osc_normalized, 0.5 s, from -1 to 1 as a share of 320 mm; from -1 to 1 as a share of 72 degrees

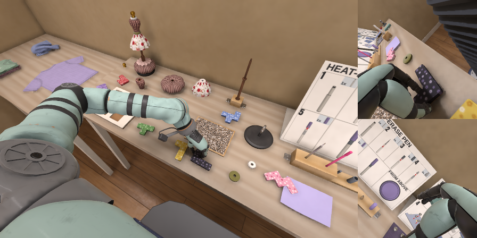R 399 -525 306, 0 0 -100, 100 0 0, 81, tips 13 -10 103, 18 89 104, 3 89 105. L 358 124 17, 0 0 -100, 2 100 0, 11, tips 13 -23 104, 13 -55 105, 5 -37 59. Base. Head 29 48. Camera 99 37 566, 53 32 -78, 48 -87 -4

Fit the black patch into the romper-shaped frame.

[0.000, 0.000, 0.000, 0.000, 0.000, 0.000, -1.00, 0.000, 0.000, 0.000, 0.000, 0.000, 0.000, 0.000, 0.000, 0.000, -0.002, 0.001, 0.063, 0.000, 0.000, 0.000, 1.00, 0.000, 0.000, 0.000, 0.000, 0.000, 0.000, 0.000, 0.000, -0.010, 0.000, 0.000, 0.000, 0.000, 0.000]
